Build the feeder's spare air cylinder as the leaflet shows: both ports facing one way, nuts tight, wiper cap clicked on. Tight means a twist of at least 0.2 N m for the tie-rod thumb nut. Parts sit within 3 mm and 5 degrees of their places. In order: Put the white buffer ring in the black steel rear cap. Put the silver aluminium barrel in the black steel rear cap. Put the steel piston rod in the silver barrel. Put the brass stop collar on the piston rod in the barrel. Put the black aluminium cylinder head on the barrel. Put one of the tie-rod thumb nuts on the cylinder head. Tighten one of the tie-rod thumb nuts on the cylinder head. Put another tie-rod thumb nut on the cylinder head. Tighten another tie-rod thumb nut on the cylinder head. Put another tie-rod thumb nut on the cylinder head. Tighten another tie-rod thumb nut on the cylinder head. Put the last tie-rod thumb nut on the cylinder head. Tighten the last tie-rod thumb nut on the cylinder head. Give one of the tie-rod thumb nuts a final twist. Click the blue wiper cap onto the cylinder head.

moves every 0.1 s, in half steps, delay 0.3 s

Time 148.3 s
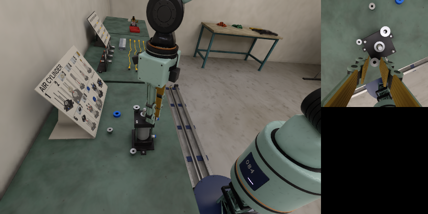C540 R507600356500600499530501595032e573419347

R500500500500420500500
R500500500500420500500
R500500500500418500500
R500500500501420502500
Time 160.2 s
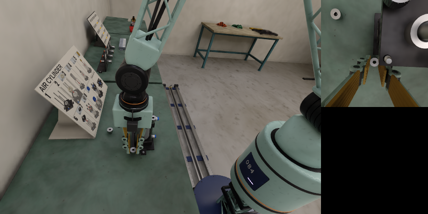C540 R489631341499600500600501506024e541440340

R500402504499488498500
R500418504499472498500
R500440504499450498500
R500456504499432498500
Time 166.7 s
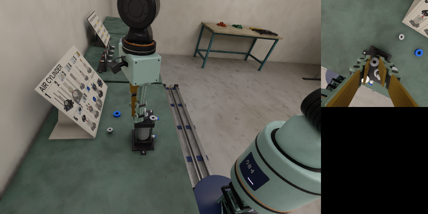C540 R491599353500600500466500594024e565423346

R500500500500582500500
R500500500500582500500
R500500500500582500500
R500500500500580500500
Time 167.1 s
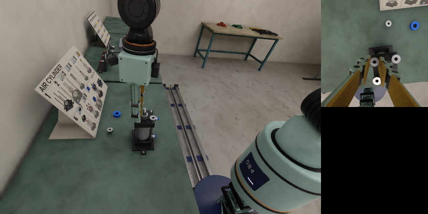C540 R491599353500600500527500596024e565423346

R500500500500580500500
R500500500500580500500
R500500500500580500500
R500500500500580500500
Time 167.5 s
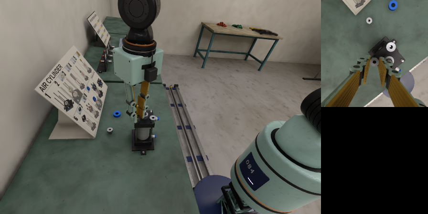C540 R491599353500600500577500564024e565423346

R500500500500580500500
R500500500500580500500
R500500500500580500500
R500500500500580500500
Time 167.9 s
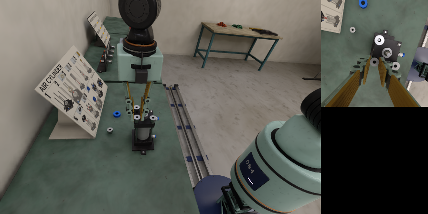C540 R491599353500600500600500508024e565423346

R500500500498582501500
R500500500498582501500
R500500500500578500510
R500500500502552499508
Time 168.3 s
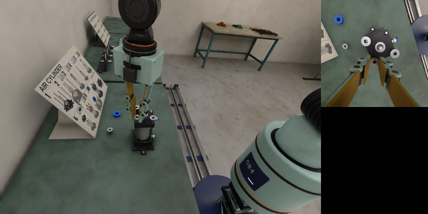C540 R491599353500600500586500450024e565423346

hold
hold
R500500500498494501500
R500500500498468501500
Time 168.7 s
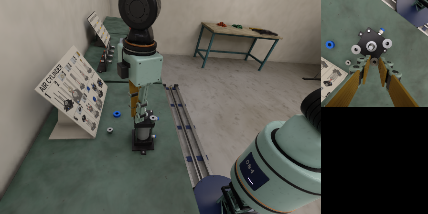C540 R491599353500600501554501416035e565423345

R500500500500438500500
R500500500500422500500
R500500500500418500500
R498500501500420500500
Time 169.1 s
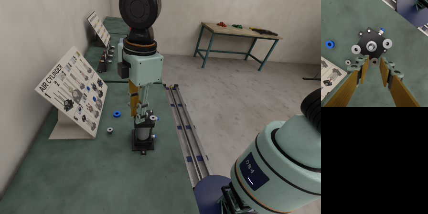C540 R491599353499600500567500426032e565423346

R498500501500420500500
R500500500500420500500
R502500499500420500500
R500500500500420500500
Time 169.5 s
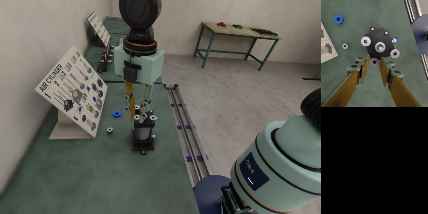C540 R491599353499600500597500478032e565423346

R500500500500420500500
R500500500500420500500
R500500500500420500500
R500500500500420500500
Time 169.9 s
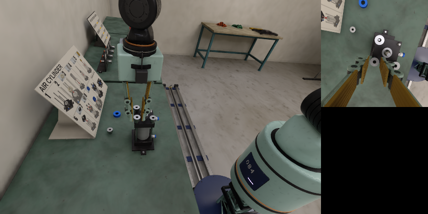C540 R491599353500600499590501544032e565423346

R500500500500418500500
R500500500500418500500
R500500500500420500500
R500500500500420500500
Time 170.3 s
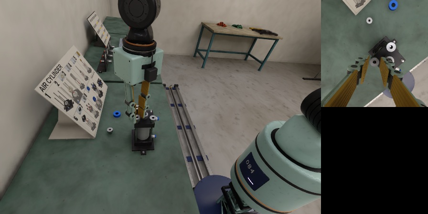C540 R491599353500600499555501584032e565423346

R500500500500420500500
R500500500500420500500
R500500500500420500500
R500500500501420502500
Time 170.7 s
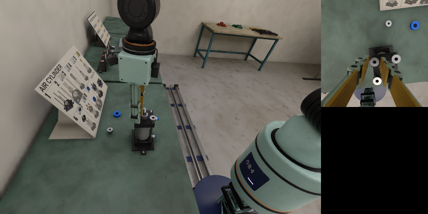C540 R491599353500600499496501600032e565423346

R500500500501420502500
R502500499500420500500
R500500500500420500500
R500500500500420500500
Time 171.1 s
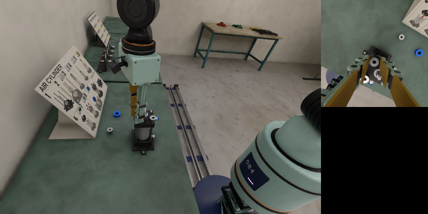C540 R491599353500600500440500580032e565423346

R500500500500420500500
R500500500500420500500
R500500500500420500500
R500500500500420500500
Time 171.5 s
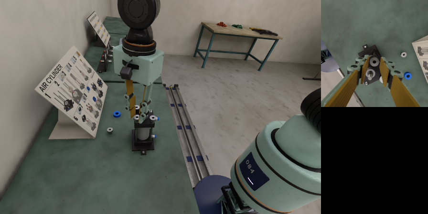C540 R491599353500600500405500531032e565423346

R500500500500420500500
R500500500500420500500
R500500500500420500500
R500500500500420500500
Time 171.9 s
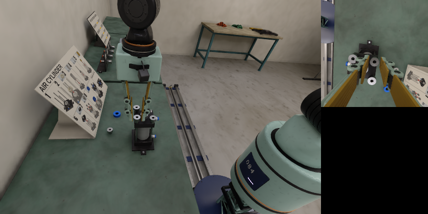C540 R491599353500600500404500471032e565423346

R500500500500420500500
R500500500500422500483
R500500500500448500500
R500500500500480500500
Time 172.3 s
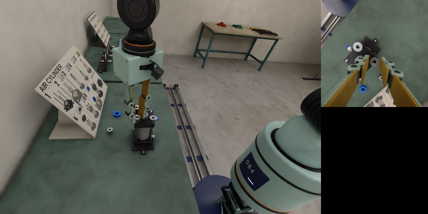C540 R491599353500600500444500417032e565423345

hold
hold
hold
hold
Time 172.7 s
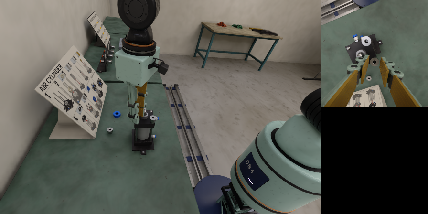C540 R491599353500600500465500406031e565423345

hold
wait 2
R500500500500534500500
R500500500500568500500
R500500500500580500500
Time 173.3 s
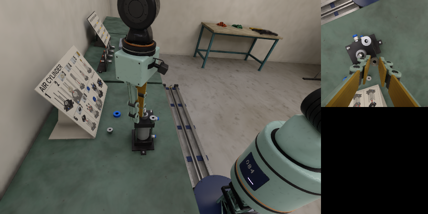C540 R491599353500600500465500406024e565423345

R500500500500580500500
R500500500500580500500
R500500500500580500500
R500500500500580500500
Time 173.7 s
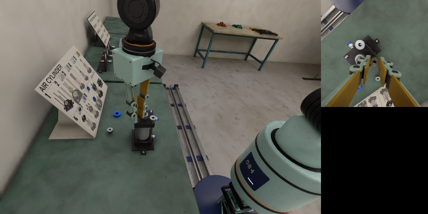C540 R491599353500600500426500433024e565423346

R500500500500580500500
R500500500500580500500
R500500500500580500500
R500500500500580500500
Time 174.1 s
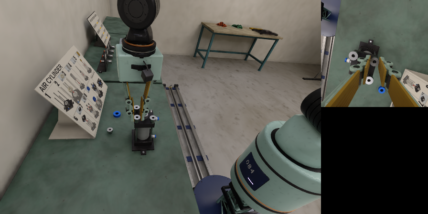C540 R491599353500600500401500487024e565423346

R500500500500580500500
R500500500500580500500
R500500500500580500500
R500500500500580500500
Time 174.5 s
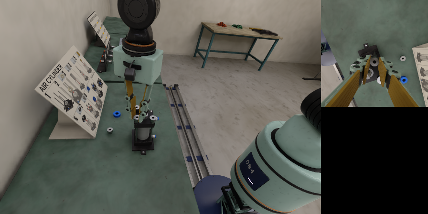C540 R491599353500600500411500546024e565423346

R500500500500580500500
R500500500500580500500
R500500500500582500500
R500500500500582500500
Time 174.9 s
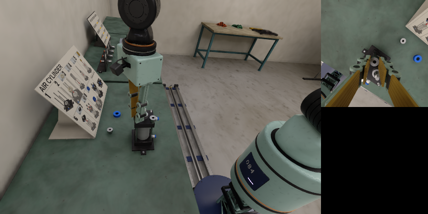C540 R491599353500600500453500589024e565423346

R498500501500580500500
R498500501500580500500
R498500501500580500500
R498500501500580500500
